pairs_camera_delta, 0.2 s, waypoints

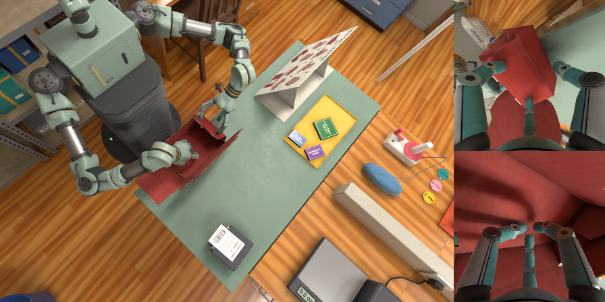R -154 7 1072, 27 -2 96, 71 -68 -21, 15, tips 0 -14 146, 14 8 147, -14 8 146. L -58 -121 1042, -49 65 58, 47 -36 80, 89, tips 0 52 147, 45 -26 147, -48 -28 146. Base. Camera 1919, 10 -29 -95

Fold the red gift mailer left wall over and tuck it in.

R: position x=-1 y=+3 z=+7 rotation rx=+0.3 ry=-0.5 rz=+0.2 grip=+13 thumb thumb_x=+0 thumb_y=-19 thumb_z=+6 index index_x=+0 index_y=+0 index_z=+0 middle middle_x=+0 middle_y=+0 middle_z=+0 | L: position x=-14 y=+17 z=+7 rotation rx=+8.7 ry=+7.9 rz=-1.5 grip=+14 thumb thumb_x=+0 thumb_y=+6 thumb_z=+0 index index_x=+6 index_y=-3 index_z=+0 middle middle_x=-7 middle_y=-4 middle_z=+0 | base forward=+0 left=+0 turn_left=+0.0
